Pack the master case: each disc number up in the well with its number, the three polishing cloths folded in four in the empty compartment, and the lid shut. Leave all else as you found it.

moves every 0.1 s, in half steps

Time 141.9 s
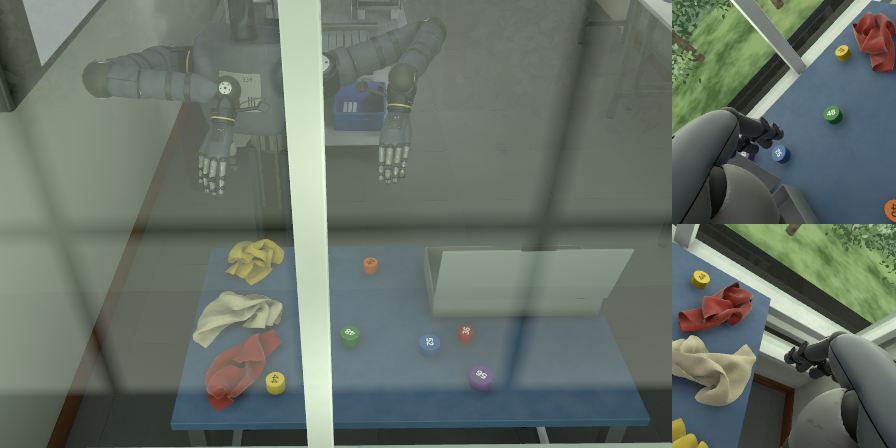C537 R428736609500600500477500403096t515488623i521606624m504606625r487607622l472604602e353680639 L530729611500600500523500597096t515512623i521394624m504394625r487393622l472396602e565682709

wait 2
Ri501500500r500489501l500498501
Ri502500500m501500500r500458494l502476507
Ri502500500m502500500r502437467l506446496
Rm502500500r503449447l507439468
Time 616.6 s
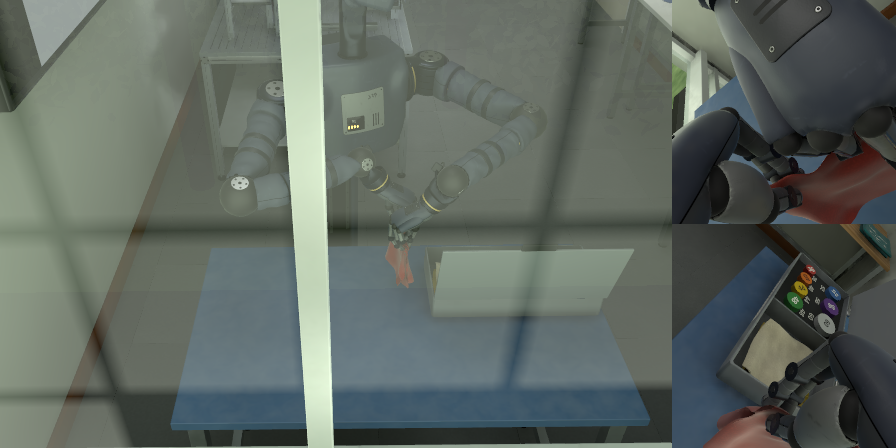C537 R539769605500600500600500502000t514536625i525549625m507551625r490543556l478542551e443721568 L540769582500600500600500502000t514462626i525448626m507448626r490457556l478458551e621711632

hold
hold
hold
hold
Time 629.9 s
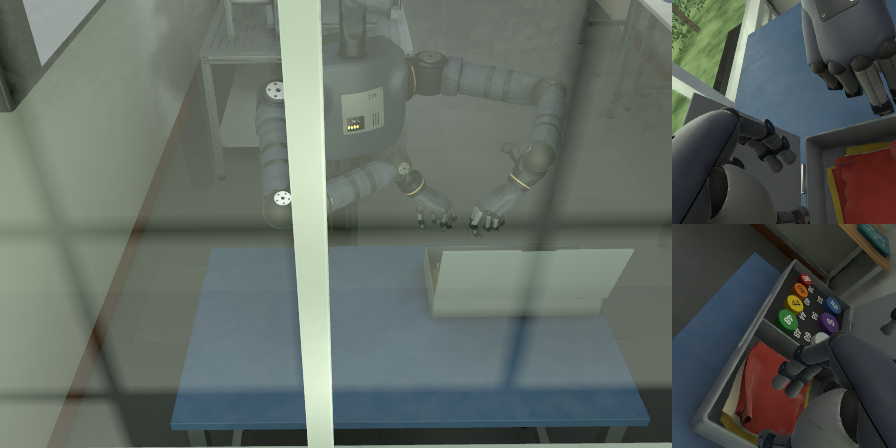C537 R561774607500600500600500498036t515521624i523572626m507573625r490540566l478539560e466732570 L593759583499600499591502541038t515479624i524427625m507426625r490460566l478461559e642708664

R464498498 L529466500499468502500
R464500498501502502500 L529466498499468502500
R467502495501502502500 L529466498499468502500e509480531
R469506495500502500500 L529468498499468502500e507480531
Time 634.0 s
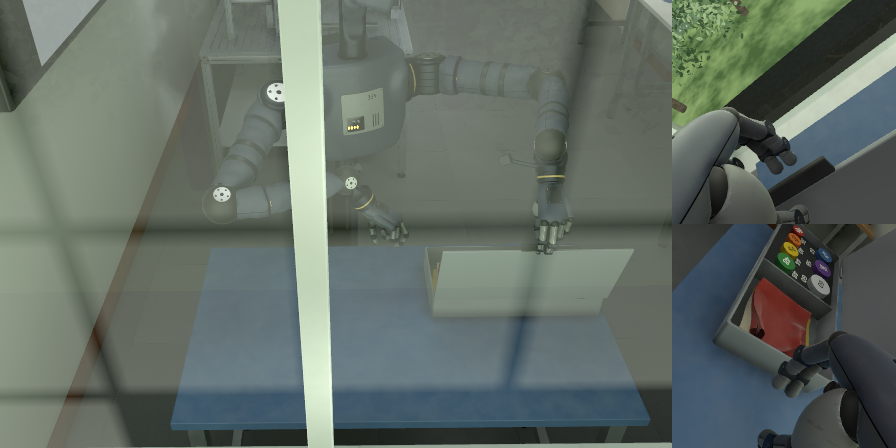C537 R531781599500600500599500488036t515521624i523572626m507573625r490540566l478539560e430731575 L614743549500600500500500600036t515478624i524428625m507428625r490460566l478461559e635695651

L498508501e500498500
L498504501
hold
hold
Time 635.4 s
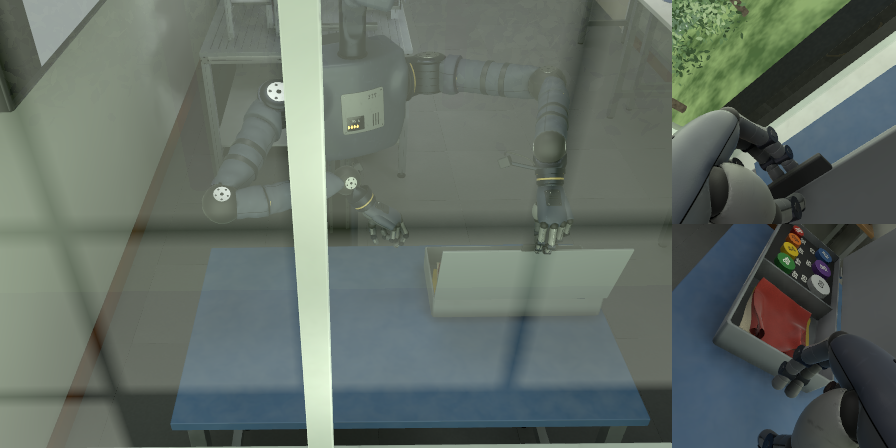C537 R531781599500600500599500488036t515521624i523572626m507573625r490540566l478539560e430731575 L614745549500600500500500600015t515468624i523439625m506438625r490460566l479461559e635695651

Lt500498500i501500500m501500500r500500501l500500501
Lt500495499i500501499m500501499r500500499l500501500
Lt501493498i499502499m500502499r500499498l500500498
Lt501491497i499504499r500500497l501500497
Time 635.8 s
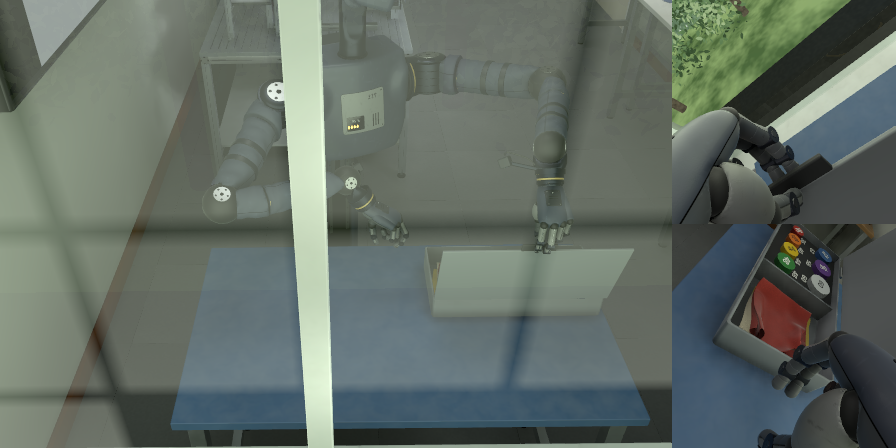C537 R531781599500600500599500488036t515521624i523572626m507573625r490540566l478539560e430731575 L614745549500600500500500600007t516462623i524440624m506440624r490460564l479461558e635695651

Lm500503499r500500497
Lr500500497l501499498
Li500503499m500503499l500500498
Lt500497499r500500497l500500498
Lt500498500m500502500l500500498
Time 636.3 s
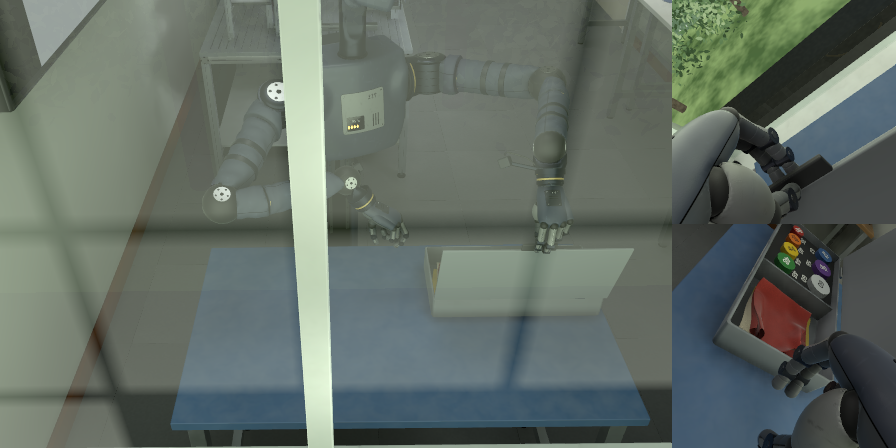C537 R531781599500600500599500488036t515521624i523572626m507573625r490540566l478539560e430731575 L614745549500600500500500600003t516459622i523441624m506441624r490459561l479460555e635695651

Lt500499500i499502500r500499497l500499498
L501498502t500499500i499501500m500501500l500499498
Lt500500501i500501500l500499499
Lt500501501r499499500
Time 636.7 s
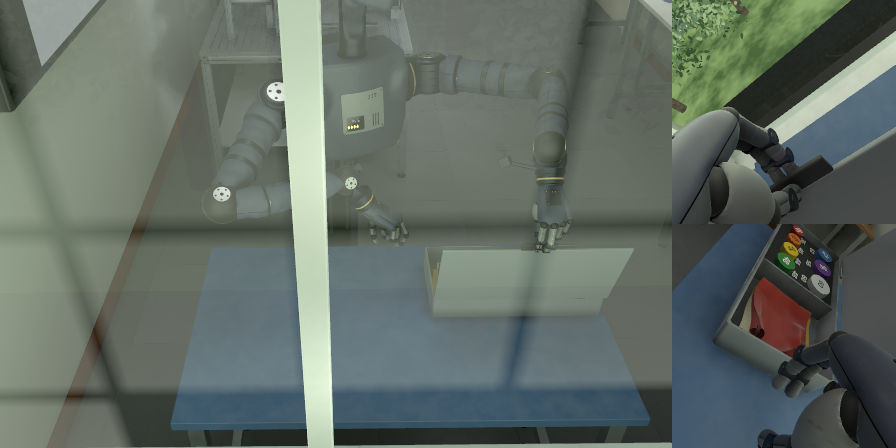C537 R531781599500600500599500488036t515521624i523572626m507573625r490540566l478539560e430731575 L614745549500600500500500600005t516461623i523441625m507441625r490459557l479459552e635695651

Lt500502501i501500500m499500500r500500502l500500502
Lt500502500m500499500r500500503
L499500504t499502500r500501503l501501503
L498500509498500501500r500501503l501501503
L500498515496500499500t499504501i500499501m500499501r500501505l500501505
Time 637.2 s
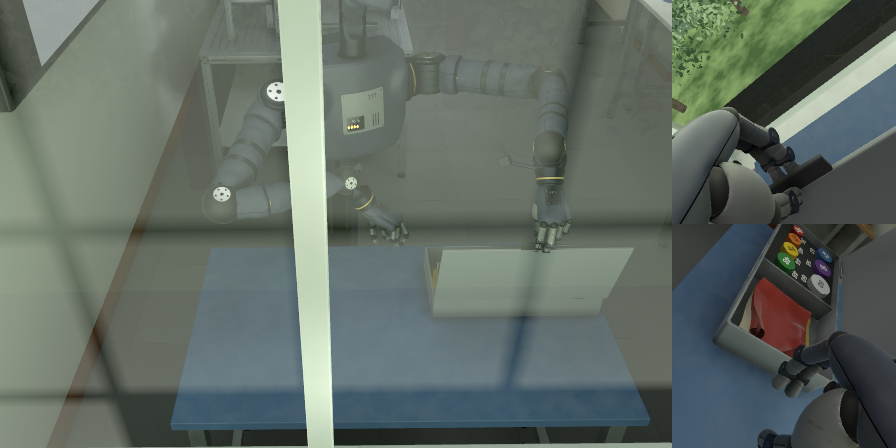C537 R531781599500600500599500488036t515521624i523572626m507573625r490540566l478539560e430731575 L614745550500600499500501600008t515463624i524441625m507440625r490459561l479460555e636695652

L502498520494500500500t500504501
L500496527492500500500i499499500r500500502l500500502
L500496535490500501500m500501500r500500502l500500501
L501494546487500500500
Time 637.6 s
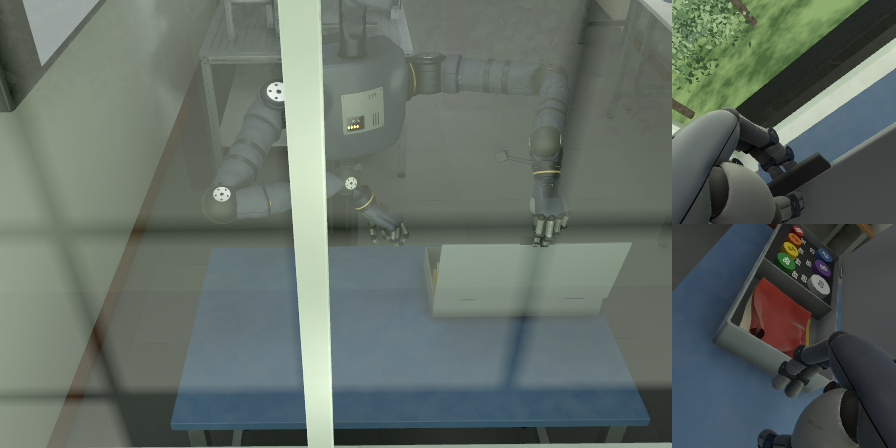C537 R531781599500600500599500488036t515521624i523572626m507573625r490540566l478539560e430731575 L614744555500600493500507600013t515467624i523439625m506439626r490460565l479461559e639695659

L502496554484500501500m500501499
L499498561482500501500i500501500
L500502563482500501500
L500506563482500501500
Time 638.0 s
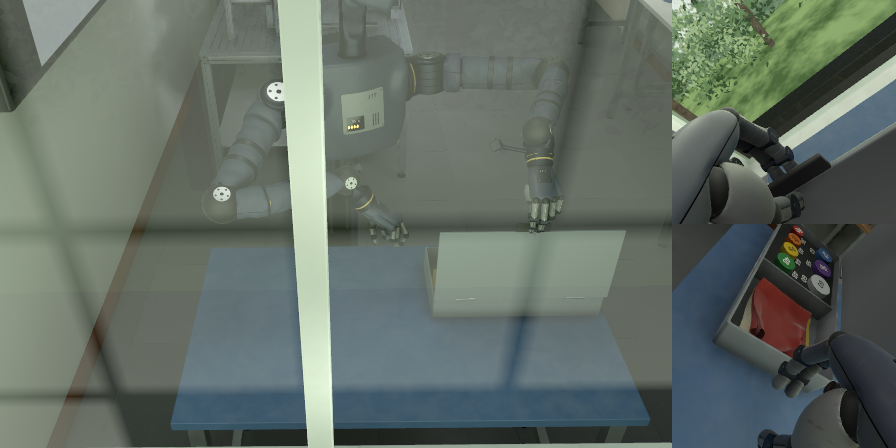C537 R531781600500600500599500488036t515521624i523572626m507573625r490540566l478539560e430731575 L614744567500598480500520598012t515467624i523439625m506439625r490460566l478461559e644699675

L500510563482500501500
L500512563481500499500
L499516561481500499500
L501518560482500501500
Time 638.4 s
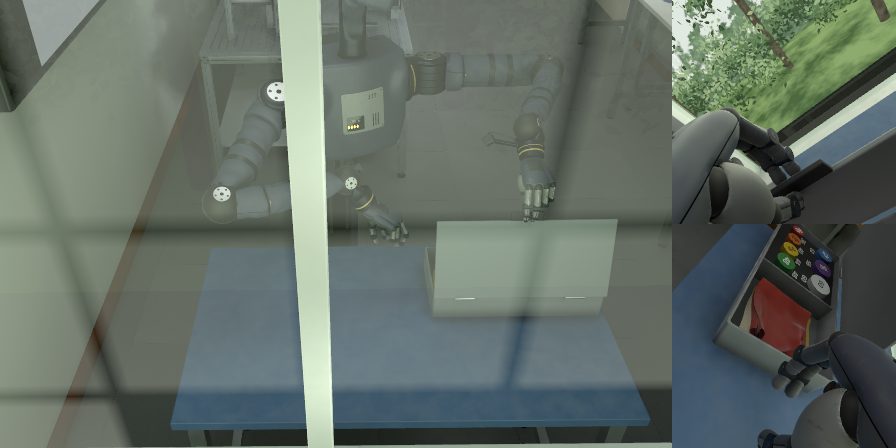C537 R531781599500600500599500488036t515521624i523572626m507573625r490540566l478539560e430731575 L614746580500594466500534594013t515467625i523440625m506440625r490460566l478461559e646703693

L501522558482500501500
L500526556481500499500
L500528556481500499500
L501530552482502501500t500499500
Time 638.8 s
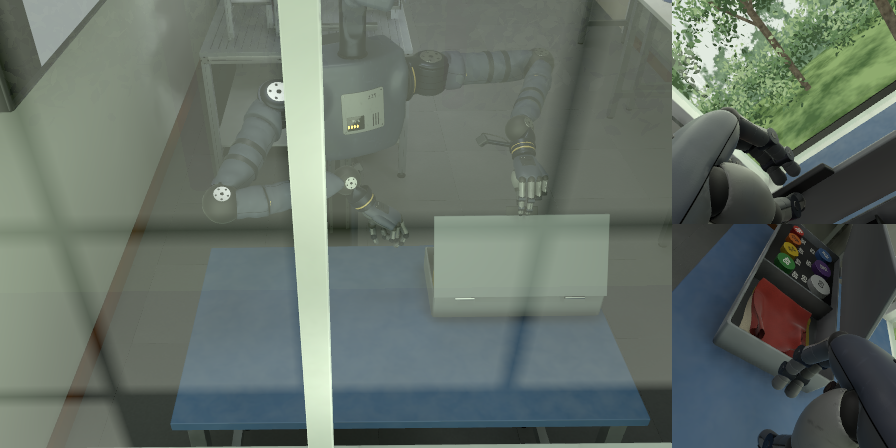C537 R531781599500600500599500488036t515521624i523572626m507573625r490540566l478539560e430731575 L614751592500588453500547588013t515468625i523440625m506440625r490460566l478461559e644706710

L499530546482502501500
L500530542484500501500
L501530539485500500500t500498499
L500532535485500498500t500497499
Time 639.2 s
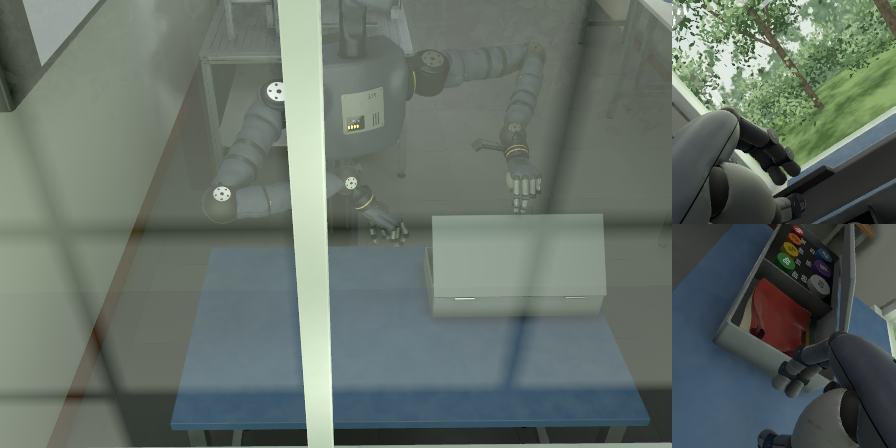C537 R531781599500600500599500488036t515521624i523572626m507573625r490540566l478539560e430731575 L614757601500582442500558582013t515468625i523440625m506440625r490460566l478461559e641706720

L500532534485500500500
L499530532485500500500
L499520519
Lt500497499
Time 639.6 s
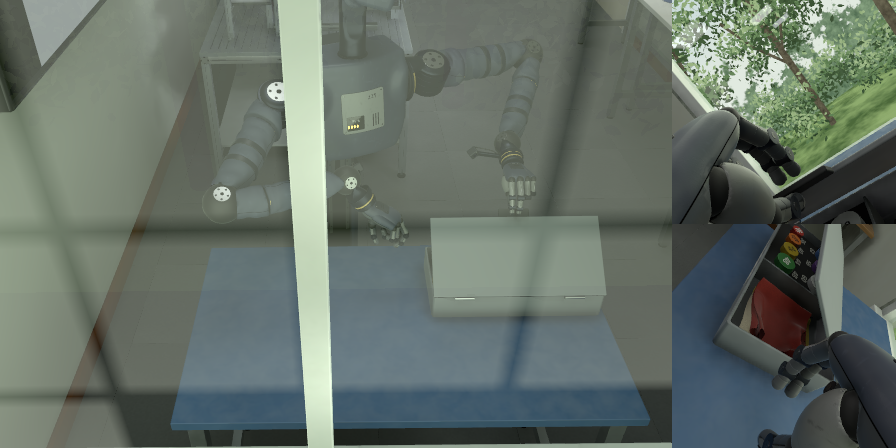C537 R531781600500600500599500488036t515521624i523572626m507573625r490540566l478539560e430731575 L614763607500576435500565576013t515468624i523440625m506440625r490460566l478461559e640705723

L498498499498502501500
hold
L500500500500500500500t501497499
hold
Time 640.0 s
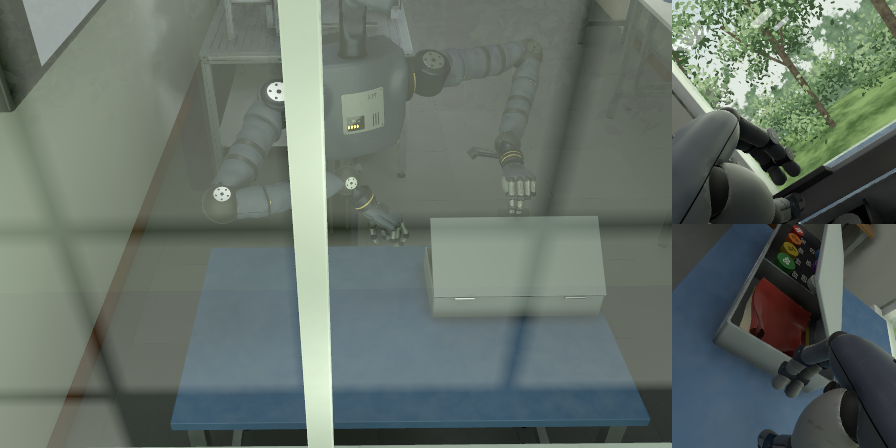C537 R531781599500600500599500488036t515521624i523572626m507573625r490540566l478539560e430731575 L614763607500576435500565576013t514467624i523440625m506440625r490460566l478461559e640705723

hold
L500514513494500500500t501497500
L499530525487500500500
L501540531485500500500
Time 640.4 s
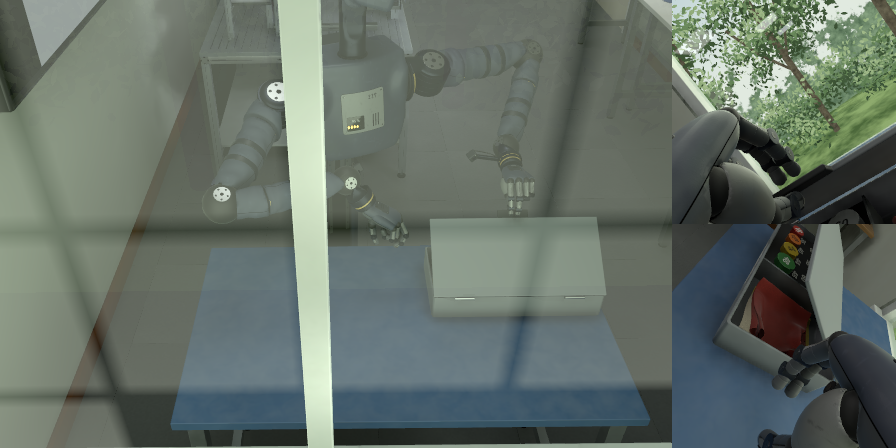C537 R531781599500600500599500488036t515521624i523572626m507573625r490540566l478539560e430731575 L614766610500573431500569573012t515466624i523440625m506440625r490460566l478461559e640706723

L500544529484500501500
L498548528482500501500
L497550526483500499500
L499550523483500499500
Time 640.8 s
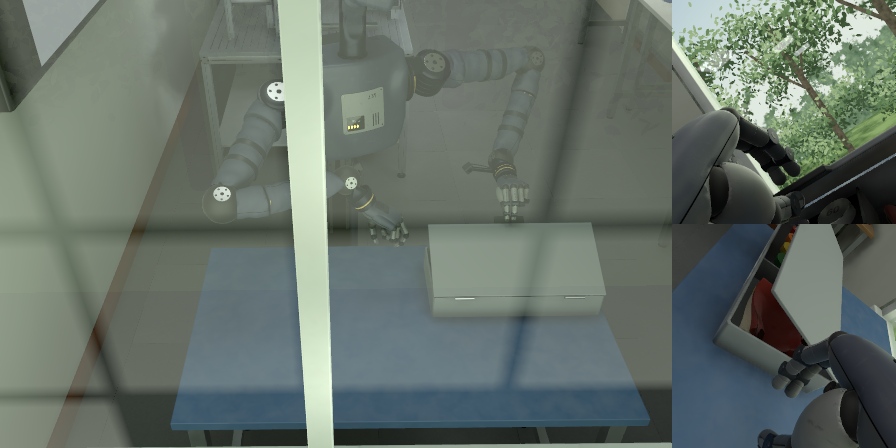C537 R531781599500600500599500488036t515521624i523572626m507573625r490540566l478539560e430731575 L614776615500563423500577563012t515466625i523440625m506440625r490460566l478461559e641710718

L500548521484500501500e509532462
L499546517485500500500e508534456
L500542513485500500500t500498499e506536457
L500540513487500500500
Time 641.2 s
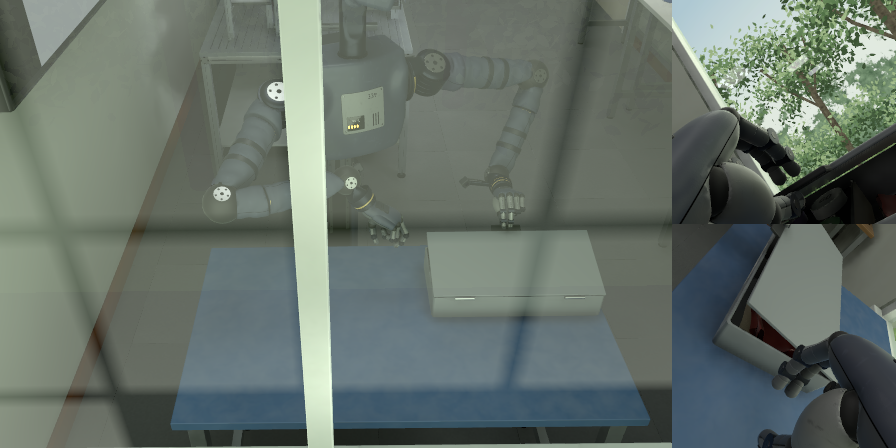C537 R531781599500600500599500488036t515521624i523572626m507573625r490540566l478539560e430731575 L614786619500553416500584553012t515466625i523440625m506440625r490460566l478461559e643717709

L499536511489500499500
L498532509490500501500
L500528506492500500500
L501526504494500500500
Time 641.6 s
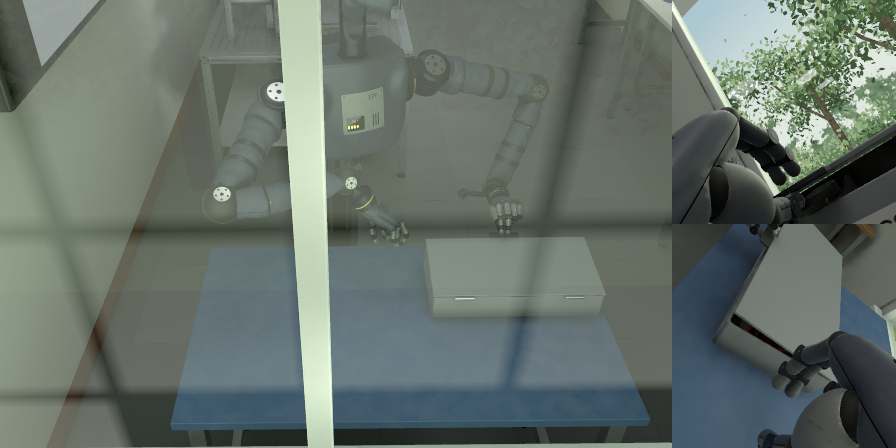C537 R531781599500600500599500488036t515521624i523572626m507573625r490540566l478539560e430731575 L614793621499547412500588547012t515467624i523440625m506440625r490460566l478461559e643725703

L499522504494498500500
L499518502494498500500
L499516502496500499500
L501514502496500499500
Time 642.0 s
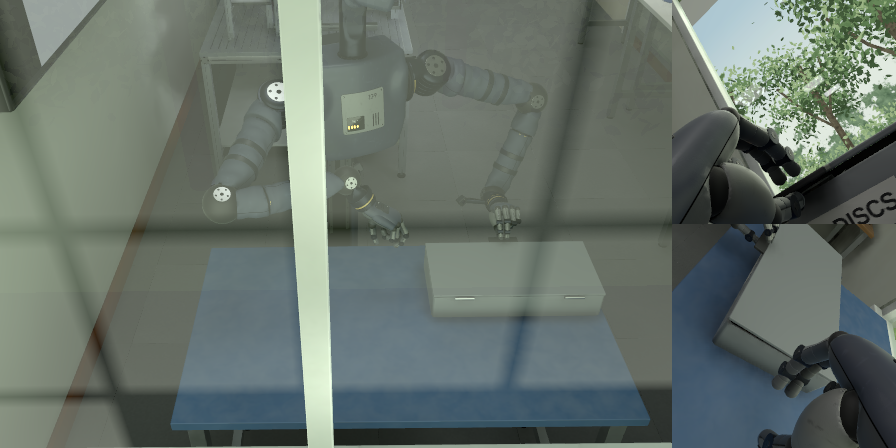C537 R531781599500600500599500488036t515521624i523572626m507573625r490540566l478539560e430731575 L614797621500543410500590543012t515467624i523440625m506440625r490460566l478461559e641730699

L499512502496500499500
hold
L500502500
hold
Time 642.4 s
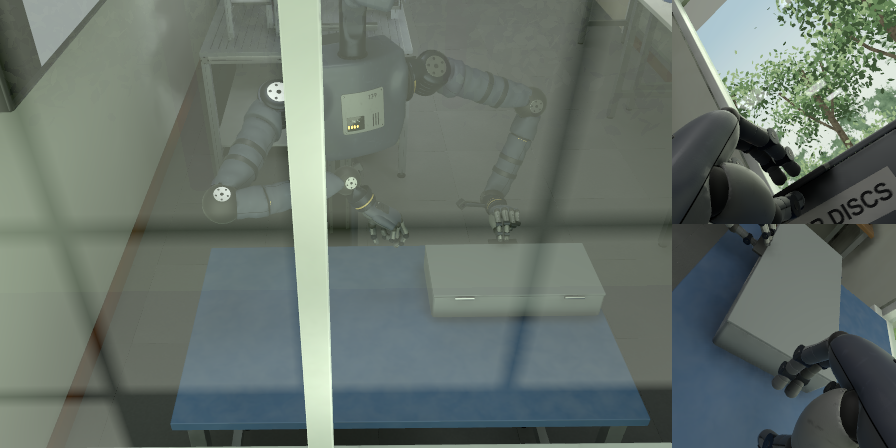C537 R531781599500600500599500488036t515521624i523572626m507573625r490540566l478539560e430731575 L614799621500541409500591541012t515466624i523440625m506440625r490460566l478461559e641732698

hold
L499500502t500503500i500495500m500495500
L499500504t500506500i500494500m500494500
L500500508t500507500
L501500510
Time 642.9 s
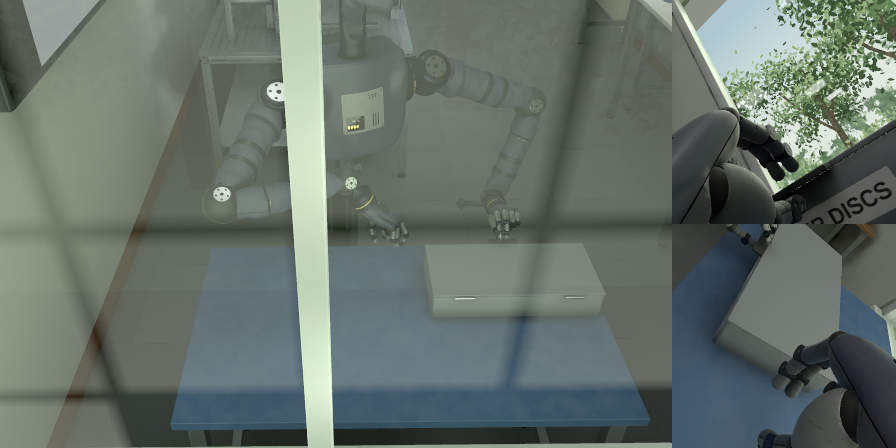C537 R531781599500600500599500488036t515521624i523572626m507573625r490540566l478539560e430732575 L614799622500541409500591541022t515471624i523435625m506434625r490460566l478461559e641732699

L499500511t500502500
L500498513t500504500i500496500m500496500
L501498516t500511500i500489500m500489500
L500496521502500501500
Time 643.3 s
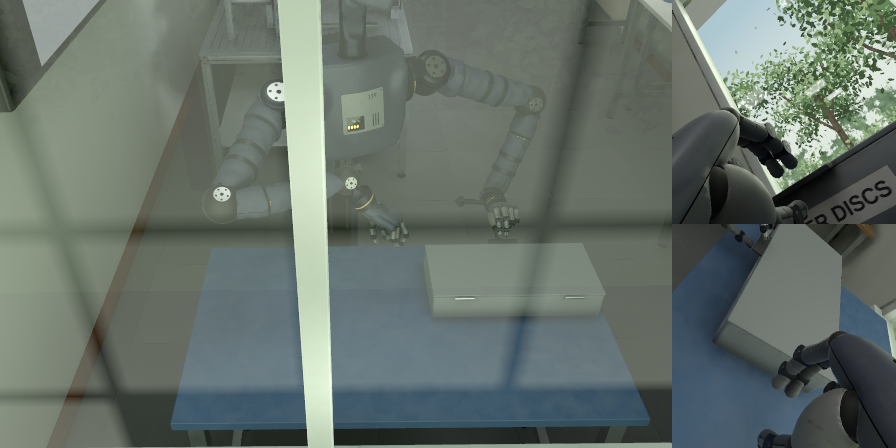C537 R531781599500600500599500488036t515521624i523572626m507573625r490540566l478539560e430732575 L614799625500541409500591541032t515476624i523430625m506430625r490460566l478461559e641731700

L499496525
L500494529502500499500
L500492529502500499500
L500490527504500499500t500503500i500497500m500497500
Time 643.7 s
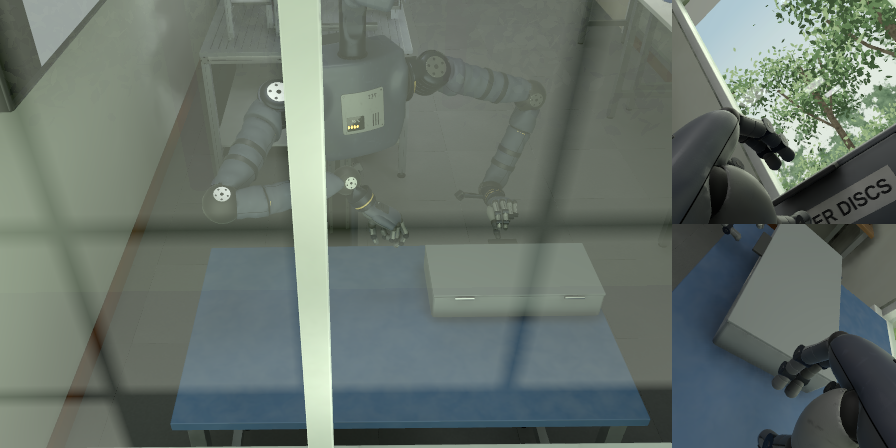C537 R531781599500600500599500488036t515521624i523572626m507573625r490540566l478539560e430732575 L614797631500543410500590543046t515484624i523423625m506423625r490460566l478461559e641729704

L499482523506500500500t500512500i500488500m500488500
L500474521506500500500
L501466516508500500500
L500460515511500501500t500503500
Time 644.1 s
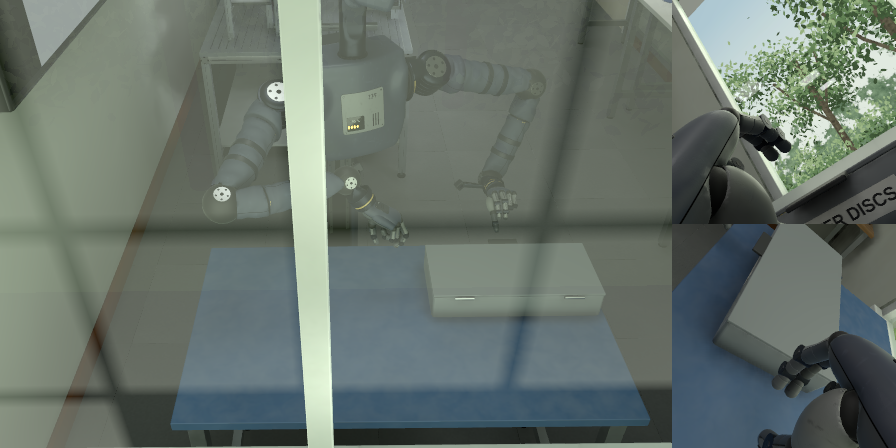C537 R531781599500600500599500488036t515521624i523572626m507573625r490540566l478539560e430732575 L614793635500547412500588547068t515495624i523412625m507412625r490460566l478461559e642721710

L500456513511500501500
L500456513510502499500
L500458513510502499500
L500460513509500502500
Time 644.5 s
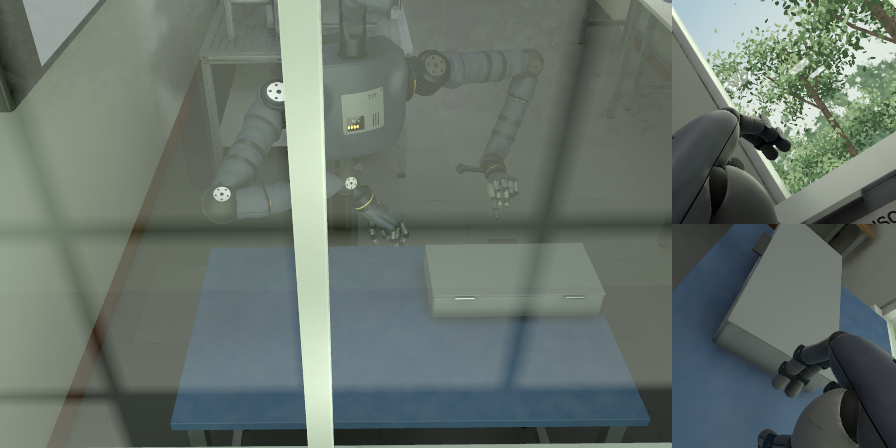C537 R531781599500600500599500488036t515521624i523572626m507573625r490540566l478539560e430732575 L614784638500555416500584555070t515496624i523411625m507411625r490460566l478461559e640710721

L501466510506500500500
L500476508506500500500
L501488504
L500496500
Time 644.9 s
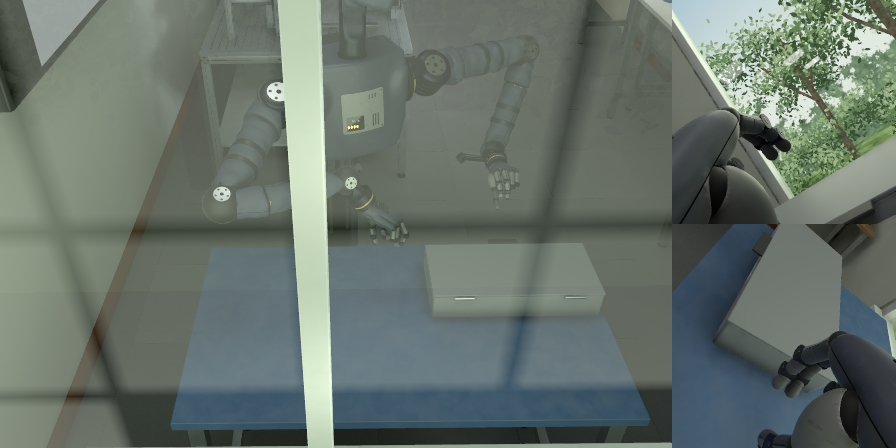C537 R531781600500600500599500488036t515521624i523572626m507573625r490540566l478539560e430731575 L614778640500558419500581558070t515496624i523411625m507411625r490460566l478461559e638703727

hold
hold
hold
hold
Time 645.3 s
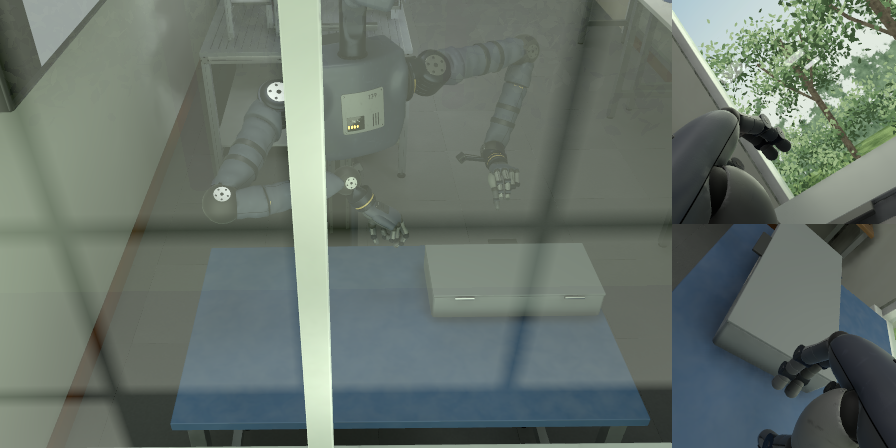C537 R531781599500600500599500488036t515521624i523572626m507573625r490540566l478539560e430732575 L614778640500558419500581558070t515496624i523411625m507411625r490460566l478461559e638703727

hold
hold
hold
hold
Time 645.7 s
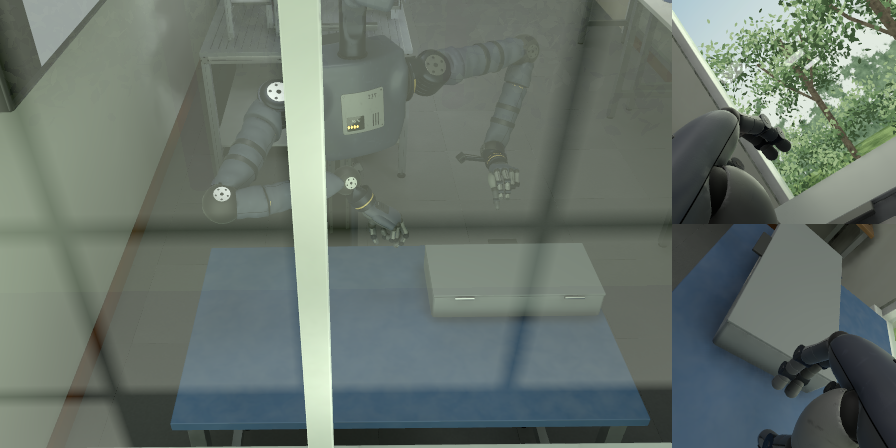C537 R531781600500600500599500488036t515521624i523572626m507573625r490540566l478539560e430732575 L614778640500558419500581558070t515496624i523411625m507411625r490460566l478461559e638704727

done
